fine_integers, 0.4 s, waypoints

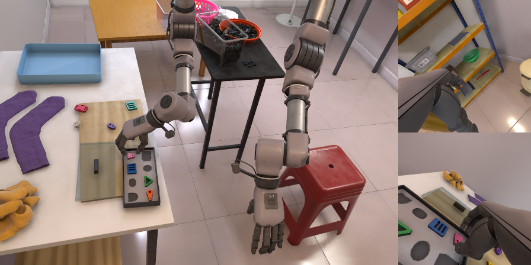R 294 -369 50, 2 -14 -99, 12 -98 14, 28, tips 15 25 125, 22 69 126, 5 68 126, -11 40 66, -27 38 59. L 623 -23 104, 0 0 -100, -100 0 0, 96, tips 15 12 123, 26 -105 124, 5 -106 125, -16 -106 122, -40 -102 103. Base. Camera 1082 -308 916, -71 14 -69, 8 99 12
29353,-36925,4978,29955,1894,150,2834,1479,2517,12485,2239,6863,12584,500,6840,12563,-1131,4009,6585,-2708,3778,5934,62251,-2268,10439,-22208,22211,-9,9600,1503,1196,12309,2592,-10541,12444,500,-10618,12530,-1612,-10633,12168,-3972,-10202,10319,0,0,0

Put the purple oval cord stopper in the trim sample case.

21180,-41413,6453,29532,8628,-168,3039,1484,2382,12483,2220,6903,12584,500,6965,12563,-1138,4035,6548,-2714,3777,5943,62207,-2263,10397,-22210,22210,-7,9600,1500,1194,12310,2592,-10540,12445,500,-10616,12531,-1611,-10632,12168,-3972,-10201,10319,-14,-17,6
